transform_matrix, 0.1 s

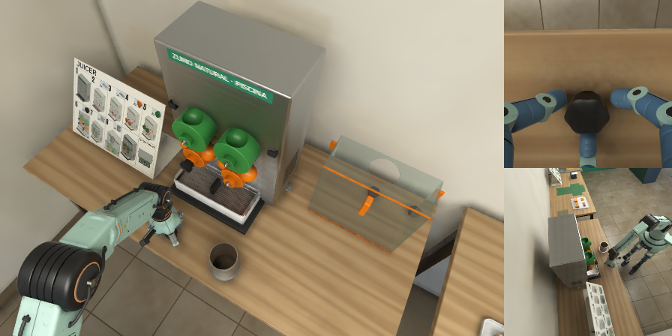R 555 -81 24, -1 -1 -100, 82 57 -1, 49, tips 0 -31 147, 29 16 147, -28 16 147. Base. Camera 162 -371 1095, 53 4 -84, 10 -99 2
matrix: -0.570 0.822 -0.011 0.555 0.822 0.570 -0.008 -0.081 0.000 -0.013 -1.000 0.024; gripper: 0.049; thumb: 0.000 -0.031 0.147; index: 0.029 0.016 0.147; middle: -0.028 0.016 0.147
base: 0.000 0.000 0.000

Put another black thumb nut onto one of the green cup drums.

gripper: 0.022; thumb: 0.000 -0.024 0.147; index: 0.019 0.010 0.147; middle: -0.019 0.011 0.147
